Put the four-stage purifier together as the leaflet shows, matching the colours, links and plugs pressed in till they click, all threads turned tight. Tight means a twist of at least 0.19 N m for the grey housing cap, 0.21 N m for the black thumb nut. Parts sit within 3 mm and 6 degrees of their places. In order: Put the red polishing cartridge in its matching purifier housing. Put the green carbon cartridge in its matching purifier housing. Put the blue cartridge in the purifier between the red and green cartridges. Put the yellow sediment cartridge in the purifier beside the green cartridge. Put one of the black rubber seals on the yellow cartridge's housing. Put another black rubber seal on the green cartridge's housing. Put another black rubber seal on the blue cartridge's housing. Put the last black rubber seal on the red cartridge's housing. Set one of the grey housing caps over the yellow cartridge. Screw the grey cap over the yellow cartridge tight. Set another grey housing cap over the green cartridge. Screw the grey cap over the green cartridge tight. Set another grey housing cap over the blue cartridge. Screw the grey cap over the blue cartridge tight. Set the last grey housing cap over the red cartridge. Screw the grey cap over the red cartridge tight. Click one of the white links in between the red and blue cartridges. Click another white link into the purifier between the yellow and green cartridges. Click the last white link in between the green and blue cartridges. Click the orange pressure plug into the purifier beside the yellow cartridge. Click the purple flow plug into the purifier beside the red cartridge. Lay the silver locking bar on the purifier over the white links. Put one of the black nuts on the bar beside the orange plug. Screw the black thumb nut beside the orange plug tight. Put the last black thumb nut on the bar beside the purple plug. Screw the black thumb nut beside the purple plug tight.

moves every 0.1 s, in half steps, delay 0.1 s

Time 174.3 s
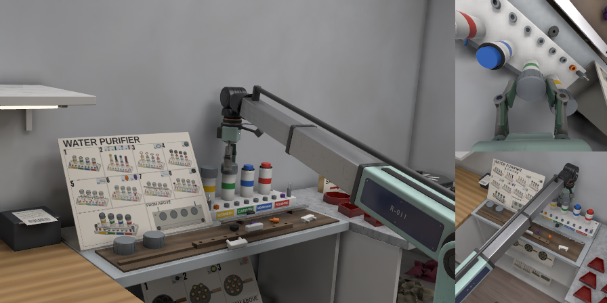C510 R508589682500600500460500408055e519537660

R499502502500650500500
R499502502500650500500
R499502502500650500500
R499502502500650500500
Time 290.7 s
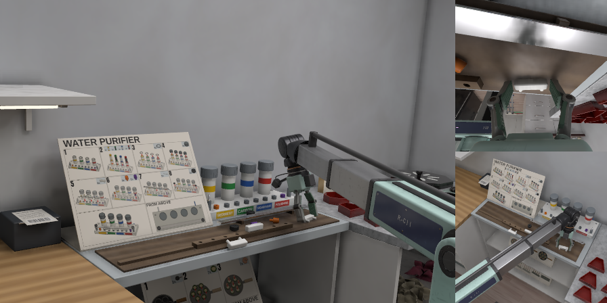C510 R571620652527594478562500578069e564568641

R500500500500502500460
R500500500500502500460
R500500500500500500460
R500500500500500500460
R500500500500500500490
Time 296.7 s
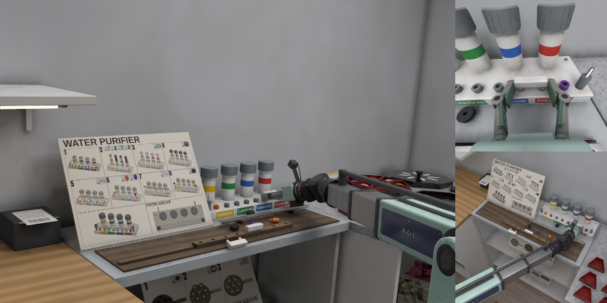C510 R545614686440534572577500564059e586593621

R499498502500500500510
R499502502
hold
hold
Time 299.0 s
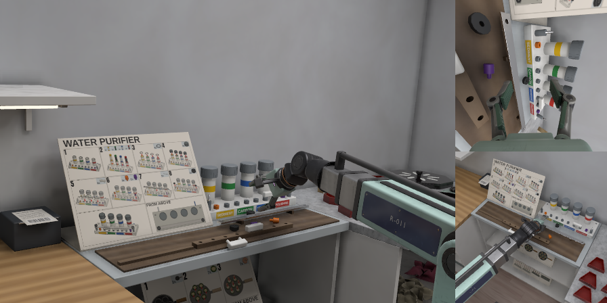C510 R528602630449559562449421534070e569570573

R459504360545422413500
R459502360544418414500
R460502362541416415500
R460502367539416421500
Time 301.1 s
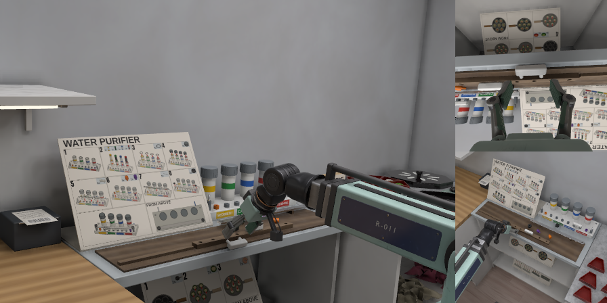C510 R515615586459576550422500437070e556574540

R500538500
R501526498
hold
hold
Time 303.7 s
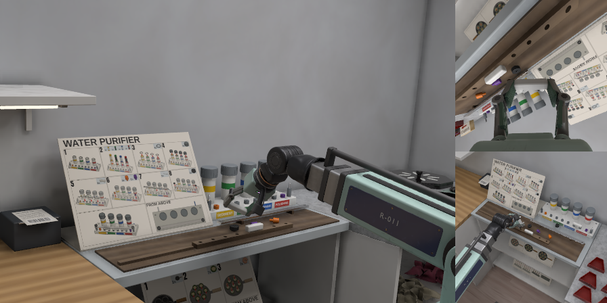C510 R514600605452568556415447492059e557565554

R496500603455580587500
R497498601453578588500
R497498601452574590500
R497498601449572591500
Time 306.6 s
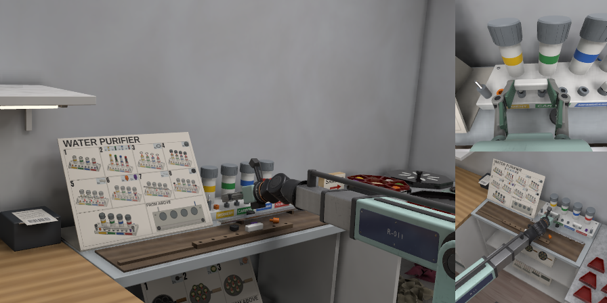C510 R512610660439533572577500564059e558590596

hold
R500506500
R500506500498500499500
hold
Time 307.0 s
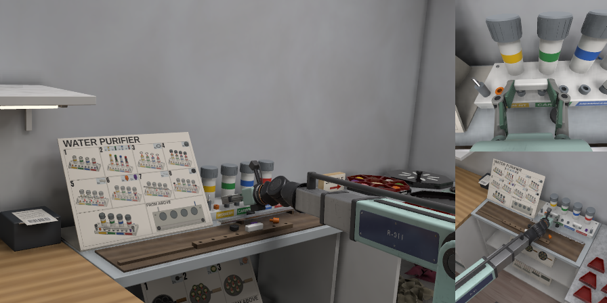C510 R512611660439533572577499564059e558591596

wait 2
R499498502
R498492504
hold
R497496501
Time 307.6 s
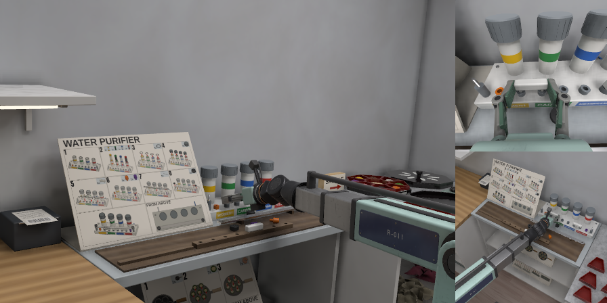C510 R512611660439534572577500564059e558590597

R497506501
R497512501
hold
hold
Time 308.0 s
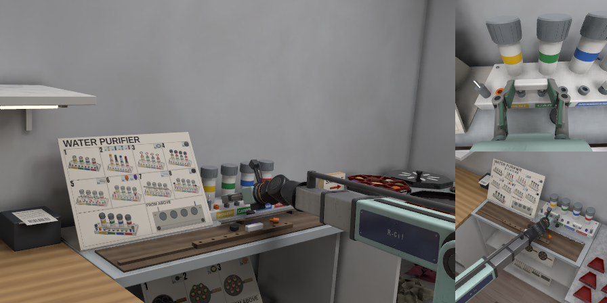C510 R512611660439533572577500564059e558591597

hold
R500498500
R501492498
R502492496
R502496496
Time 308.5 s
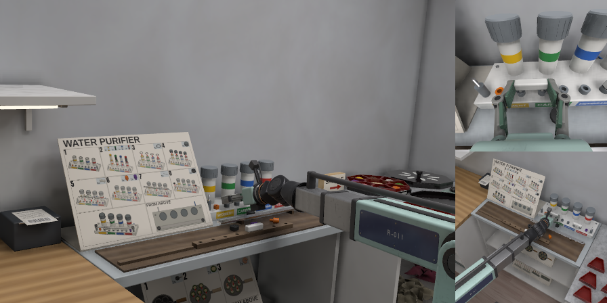C510 R512611660439533572577500564059e558590596

R503506497
R503512499
R501512498
hold
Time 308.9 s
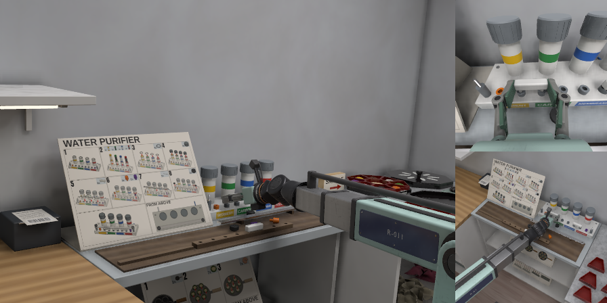C510 R512611659439533573577500564059e558591596

hold
R501502498499500497510
hold
hold
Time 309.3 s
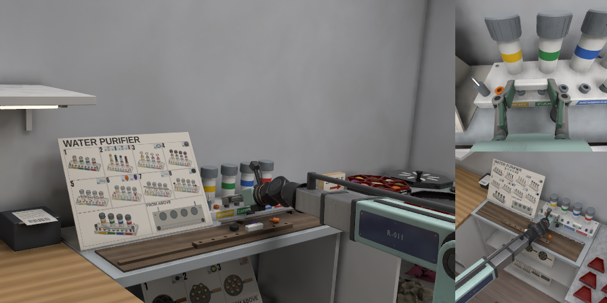C510 R512612660440533572577500564059e558591596

hold
hold
hold
hold
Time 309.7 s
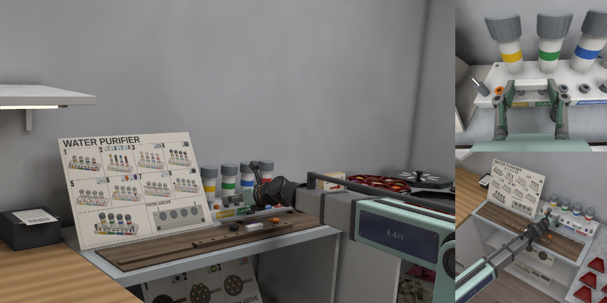C510 R512612659440534572577500564069e558591596

hold
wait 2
R500486500502498496500
R500470500506494487500
R499448502514484463500
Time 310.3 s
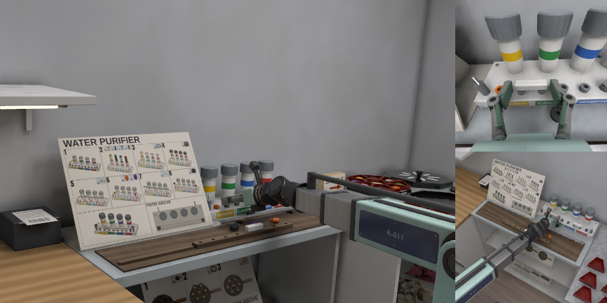C510 R512611659440534572576499565069e558589596

R499432502525472437500
R498422504535458415500
R499420502538448403500
R499432502538442399500
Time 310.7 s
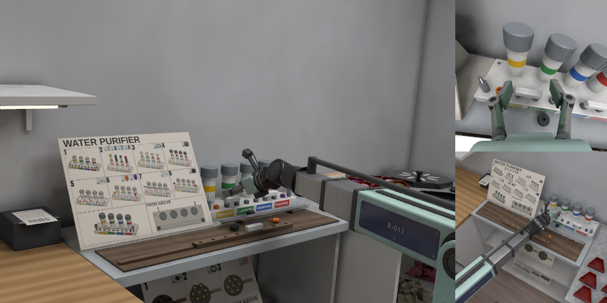C510 R512600659442545568558464573069e556573599

R499448502537436400500
R498470504536430402500
R498486504533424405500
R499498502529418408500
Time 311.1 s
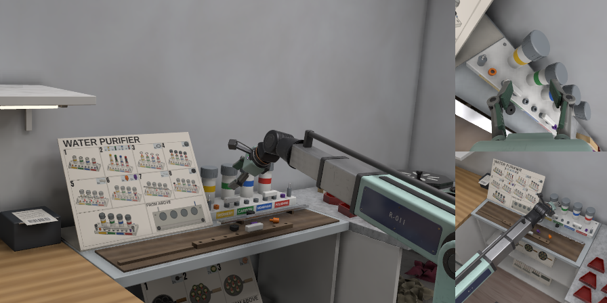C510 R512592660450563559498431572069e552558605

R499502502526414411500
R497504501523410416500
R497504501520406419500
R497510501518402423500
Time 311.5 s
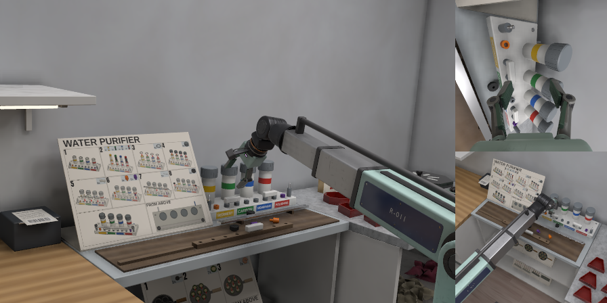C510 R512592660460578548434439544069e546551612

R499520502514398428500
R499536502510394432500
R499550502506392435500
R499560502503396443500
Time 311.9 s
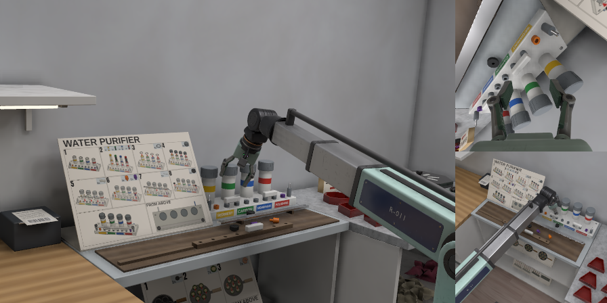C510 R512596660471589534404473490069e539550621

R499560502499406452500
R502548501498426464500
R500534500497448477500
R500518500499470487500
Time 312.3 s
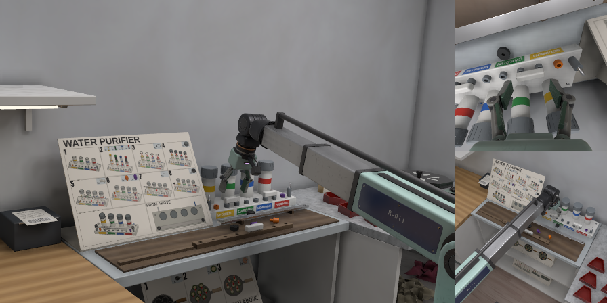C510 R512605661482596522418497443069e534555627

R500508500
hold
hold
hold
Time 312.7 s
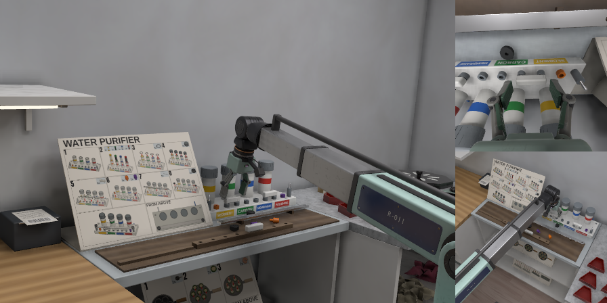C510 R512607660484597520424500436069e533555628

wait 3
R500510500
R500520500
R500528500
R500526500
R500518500
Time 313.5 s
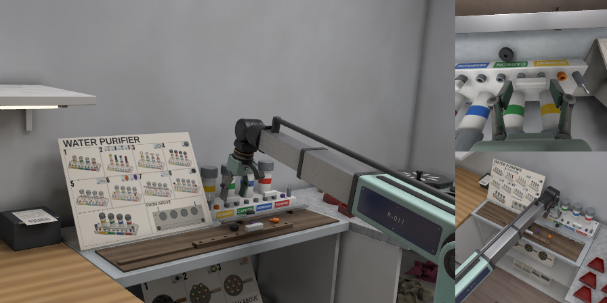C510 R512610661484597520424500436069e533558628

hold
hold
R500502500498500499460
R500500500498500499460
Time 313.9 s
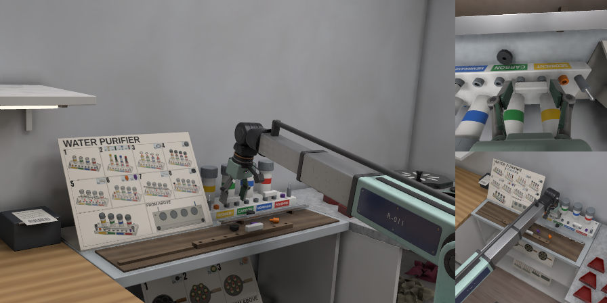C510 R512611661484597520424500436069e533559628

R500500500500500500460
R500500500500500500460
R500500500500500500490
R500500500500500500490
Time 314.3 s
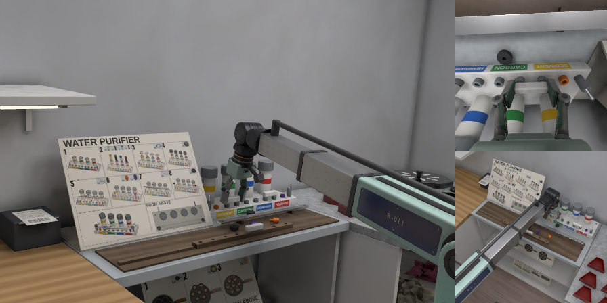C510 R512611661484597520424500436059e533559628

R500500500500500500490
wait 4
R500502500
R500506500
R500512500
R500520500
R500526500
R500532500
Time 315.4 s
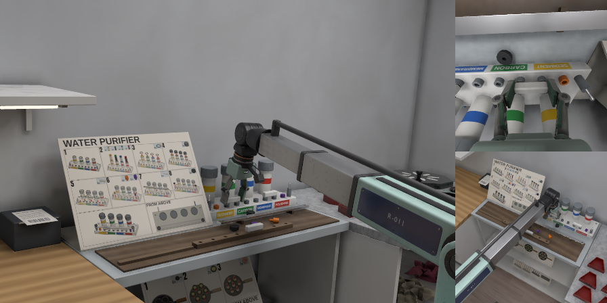C510 R512612660483596520424500436059e533560628

R500534500
R500532500
hold
hold
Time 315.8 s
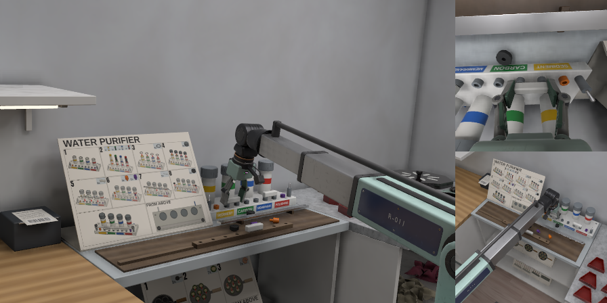C510 R512612660483596521424500436059e534561628

R500518500
R500506500
R500498500
R500494500
hold
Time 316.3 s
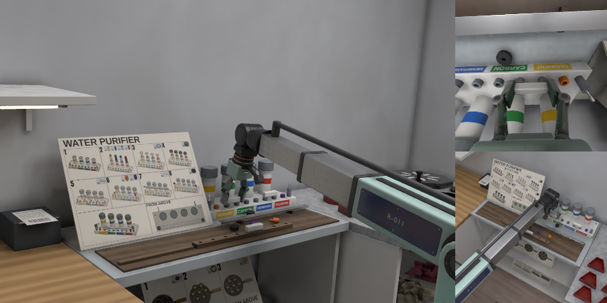C510 R512612660483596521423500436059e534560627

R500492500
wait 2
R500496500498500499510
R500498500
hold
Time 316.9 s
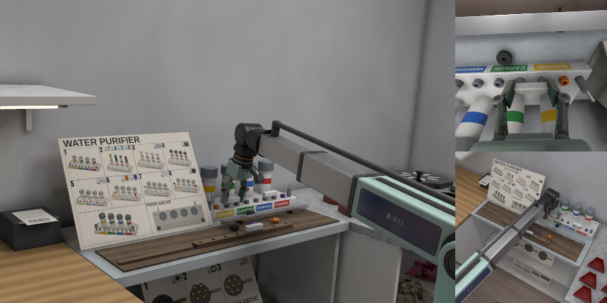C510 R511612661483597520423500436060e533560628

hold
R500504500
hold
hold
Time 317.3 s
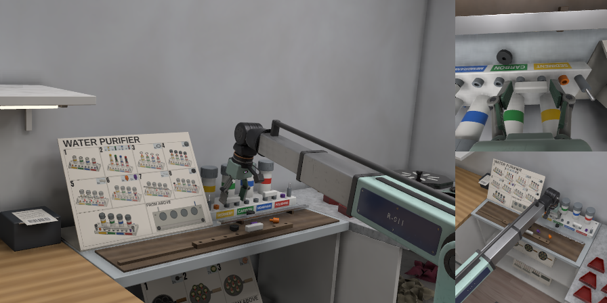C510 R511612661484597520423500436069e533559628

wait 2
R502482496
R502464490
R512462464
R521476431
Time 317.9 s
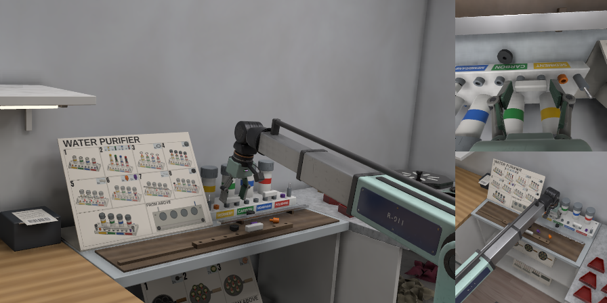C510 R512608660484597519423500436069e534556626

R534492393
R541504367
R545510352
R547512348
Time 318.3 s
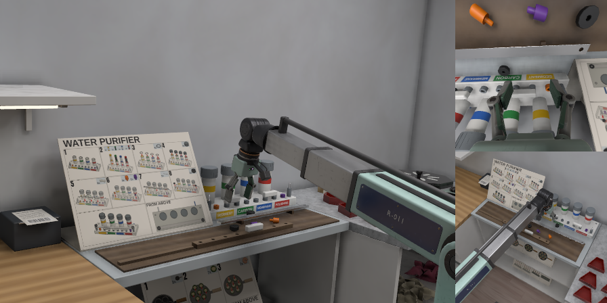C510 R517607642484597520423500436069e540556607

R545512352
R540510363
R532508392
R525506423
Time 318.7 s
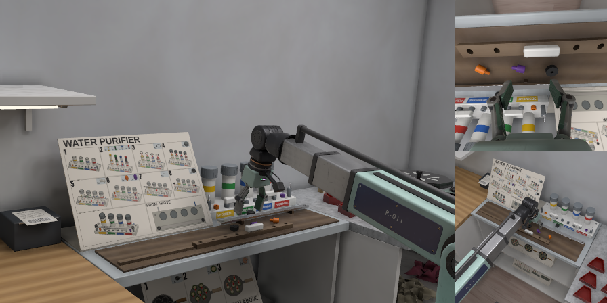C510 R524609618484597520423500436069e548558584

R512504457
hold
hold
hold
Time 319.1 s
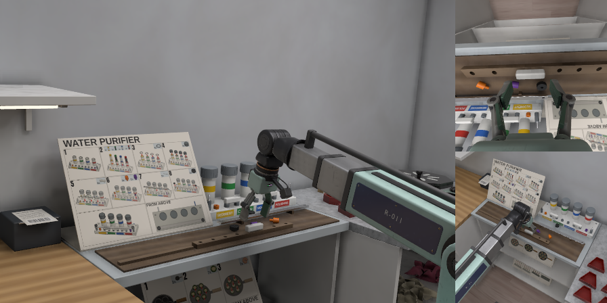C510 R527609611484597520423500436069e550559579

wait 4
R502516501
R504532502499502502500
R504542502
R502540501
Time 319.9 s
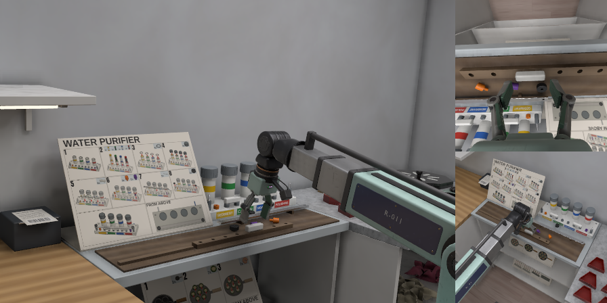C510 R527612611484597519423500436069e550562580

R500528500
hold
hold
hold
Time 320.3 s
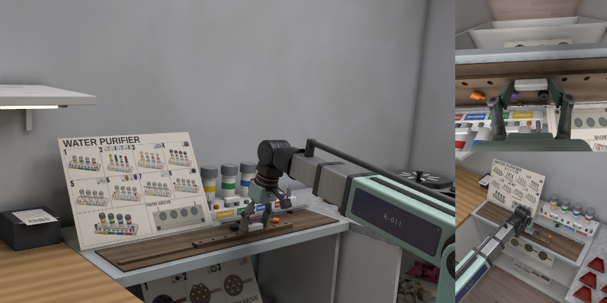C510 R527617611483597519423499436069e550565580

R500500500500500500460
R500500500500500500460
R500500500500500500460
R500500500500500500460
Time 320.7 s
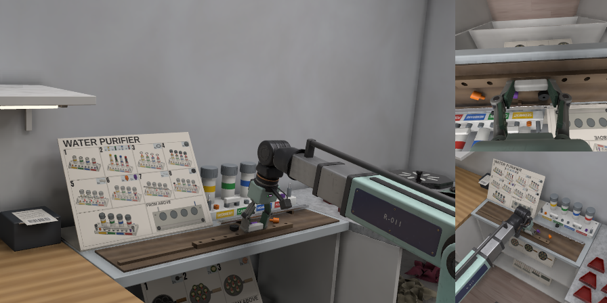C510 R527617611483597519423499436059e551565579

R500500500500500500490
R500500500500500500490
R500500500500500500490
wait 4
R500484500
R500468504
R501454527
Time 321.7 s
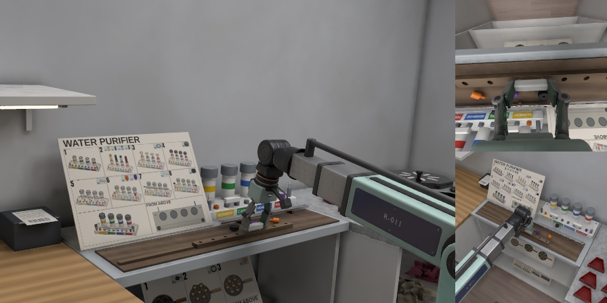C510 R527615611483597519423499436059e550563580

R501448557
R501448598
R500452629
R502466651
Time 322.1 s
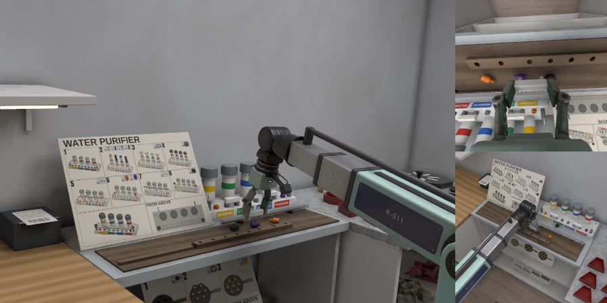C510 R527606624483597519423499436059e550556592

R502480660
R502494665
R502502665
R500506659
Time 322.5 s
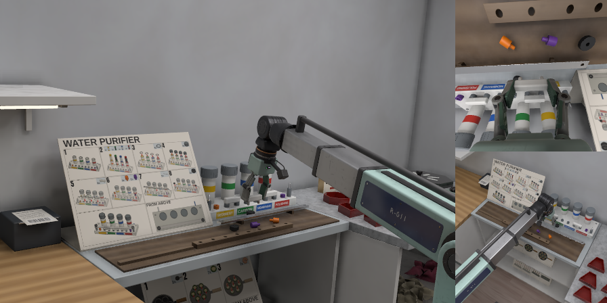C510 R527604651483597519423499436059e548553618

R501508647
R501508618
R503508584
R500506546
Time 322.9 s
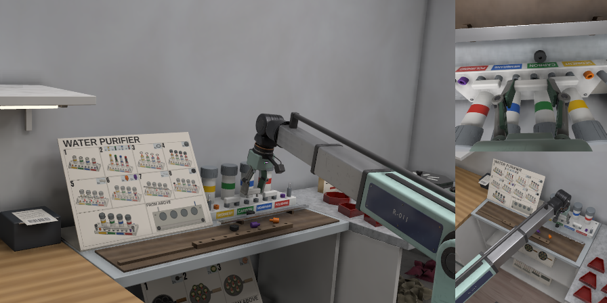C510 R527605672483597519423499436059e547554639

R500502520
hold
hold
hold
hold
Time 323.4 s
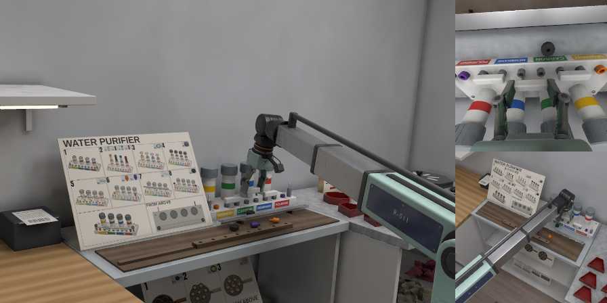C510 R527606675483597519423499436059e547554641

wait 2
R500506500
R500512500503498499500
R500516500
R500516500
R500514500500500500500
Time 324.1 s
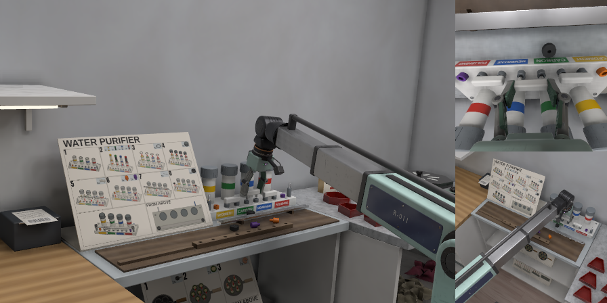C510 R527608675483597520423500436059e547556641

R500514500
R500510500
R500508500
hold
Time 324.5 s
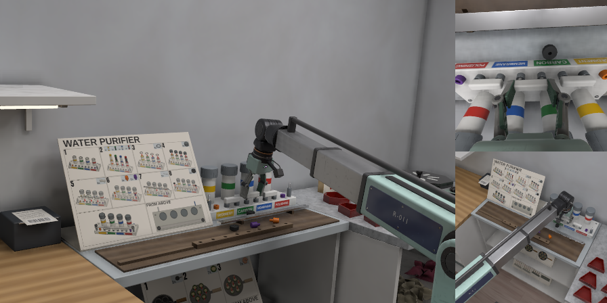C510 R527610675483597520423500436059e547558641

hold
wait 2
R500506500
R500510500
R500518500
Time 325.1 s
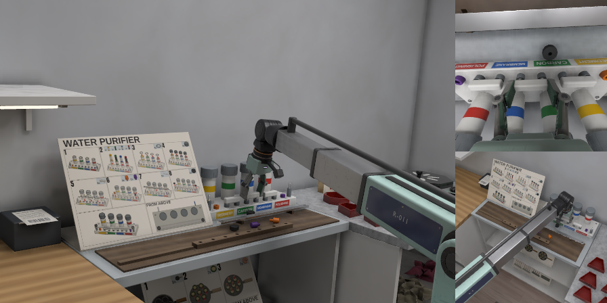C510 R527610675483597520423500436059e547559641

R500520500
R500526500
R500532500
hold
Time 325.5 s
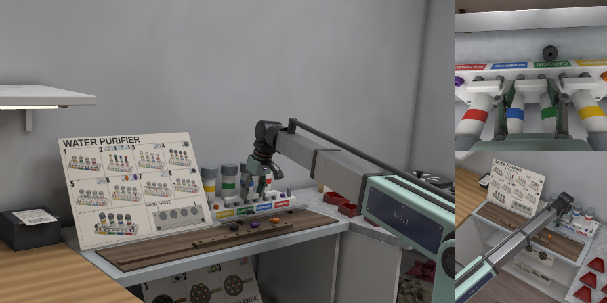C510 R527611675483596521423500436059e547559641

R502532501
hold
hold
R502518501
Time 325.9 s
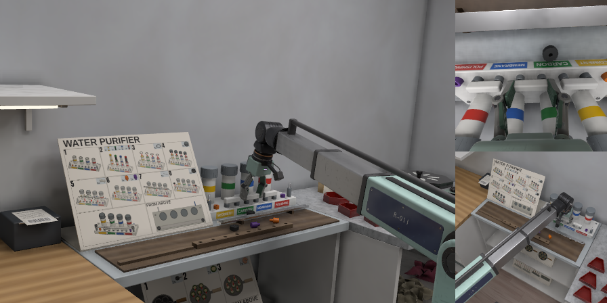C510 R527611675482596521423500436059e547560641

R502506501
R502498501
R502494501
hold
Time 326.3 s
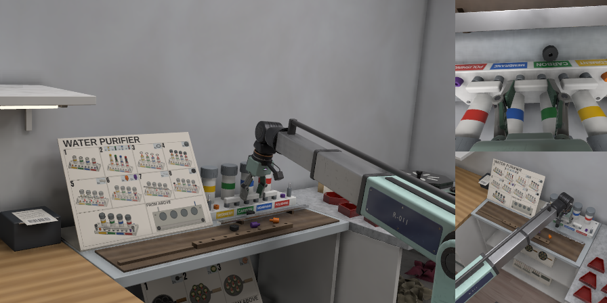C510 R527611675483596521423500436059e547559640

hold
R502496501498500499510
R502498501
R502500501
R500502500
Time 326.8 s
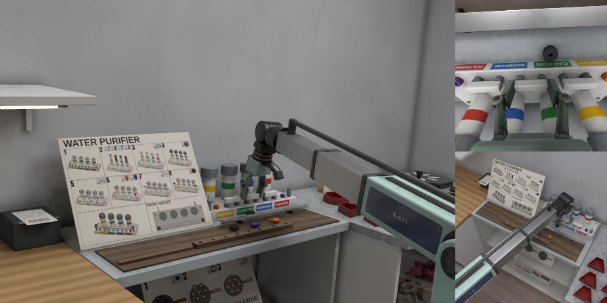C510 R528611675483596520423500436069e548559641

hold
hold
hold
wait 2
R500476500
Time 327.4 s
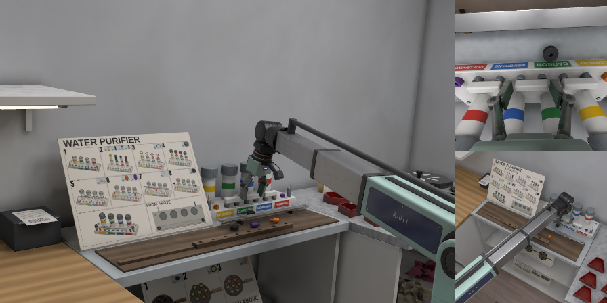C510 R527611675483597520423500436069e547559641

R502448505498504499500
R507410518494514499500
R514384537489528500500
R522374560485546500500
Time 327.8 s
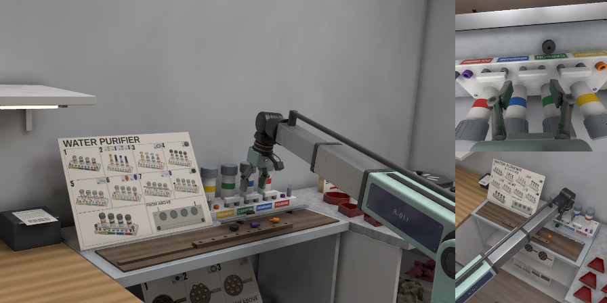C510 R528599677485597518419498441069e547548644

R528382580478562499500
R538416604473582497500
R544452620472596494500
R546480620474596491500
